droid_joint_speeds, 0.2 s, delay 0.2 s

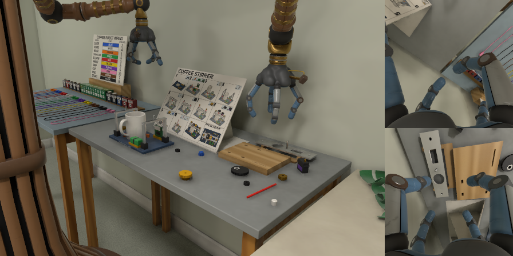R joints 53 90 -126 88 93 -52 -94, 687 -412 152, 2 3 -100, -61 79 1, 111, tips 0 -66 179, 65 0 179, 0 65 179, -66 0 179. L joints 60 65 -89 108 66 -98 43, 636 304 271, 0 0 -100, -100 6 0, 30, tips 0 25 163, 146 0 158, 0 -25 163, -143 0 160. Torso joints 524. Base. Camera -281 -1000 452, 66 68 -31, 72 -69 1

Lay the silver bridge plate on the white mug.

[-0.18, -0.38, -0.03, -0.56, -0.04, 0.06, -0.36, 0.43, 0.000, 0.000, 0.000, 0.000, 0.000, 0.000, 0.000, 0.000, 0.000, 0.000, 0.000, 0.000, 0.01, 0.00, 0.00, 0.01, 0.00, 0.00, 0.00, 0.84, 0.000, 0.000, 0.000, 0.000, 0.000, 0.000, 0.000, 0.000, 0.000, 0.000, 0.000, 0.000, 0.002, 0.000, 0.000, 0.00]
